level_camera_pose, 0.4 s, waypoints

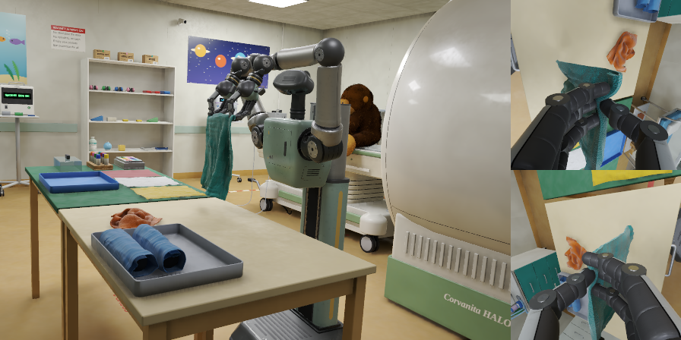R -169 49 1856, -42 87 -27, 73 50 47, 1, tips 0 -10 144, 23 -6 144, 0 9 148, -23 0 145. L -76 51 1708, -42 87 -26, -74 -49 -46, 2, tips 0 14 144, 23 7 143, 0 -6 147, -23 1 146. Base. Camera 1233, 1 15 99, 100 -5 0
R458512714458587473573550547001t500500500i500500500m500500500r500500500 L481513677458587474426451454002t500500500i500500500m500500500r500500500 B500500500

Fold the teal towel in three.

R459518719466591478577541549000t500513494i500499499m500488495r500497499 L484519681466592478422460452000t500488495i500501499m500510496r500506497
